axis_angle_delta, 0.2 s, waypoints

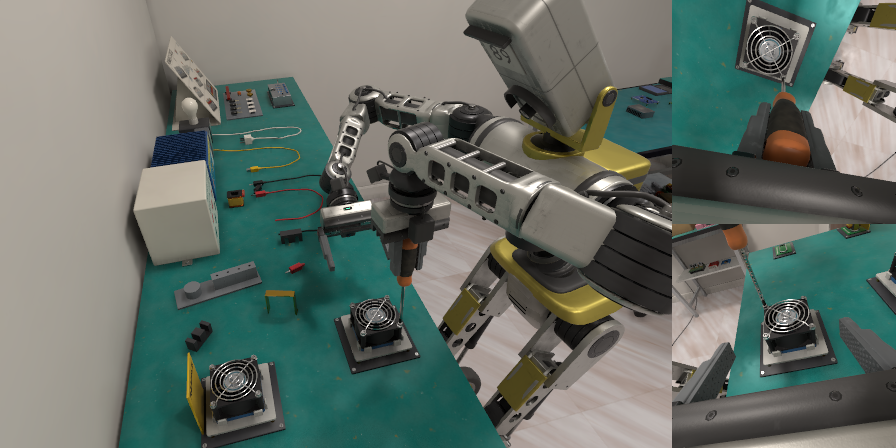R 382 -81 126, 11 92 -38, 99 -12 0, 110. L 362 60 218, 0 1 -100, -100 3 0, 29. Base. Camera 649 517 694, -28 -76 -59, -93 37 -3

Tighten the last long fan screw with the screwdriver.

right position: 0.0 0.0 0.0
left position: 0.1 0.0 -0.2; rotation: -0.02 0.02 -1.00 28.0; gripper: 0.0
base: 0.0 0.0 0.0
